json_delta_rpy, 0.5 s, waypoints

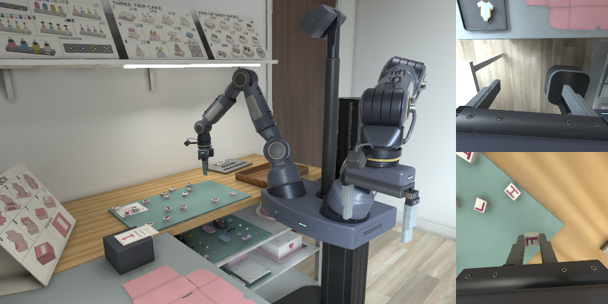R 218 -549 880, 0 0 -100, -64 -77 0, 25. L 422 463 1051, 0 0 -100, 0 -100 0, 110. Base. Camera 966 772 1339, -54 -81 -23, -82 56 -4

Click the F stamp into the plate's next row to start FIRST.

{"right": {"position": {"x": -90.5, "y": -58.5, "z": 0.5}, "rotation": {"roll": 0.0, "pitch": 0.0, "yaw": -34.2}, "grip": 0.00}, "left": {"position": {"x": -0.2, "y": 0.0, "z": 0.1}, "rotation": {"roll": 0.0, "pitch": -0.1, "yaw": 0.0}}}
